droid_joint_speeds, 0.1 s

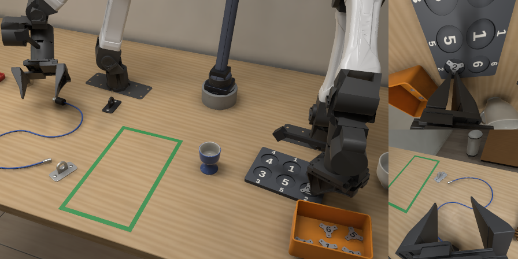R joints -52 -19 146 45 39 95, 303 -353 111, 67 40 -63, 56 -82 7, 75. L joints -12 -15 140 50 96 54, 242 319 20, 7 12 -99, -91 40 -2, 8. Camera 857 317 662, -69 -32 -65, -42 91 0

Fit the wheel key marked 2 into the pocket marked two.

[0.00, 0.00, 0.00, 0.00, 0.00, 0.00, 0.00, 0.00, 0.00, 0.00, 0.00, 0.00, 0.00, 0.69]
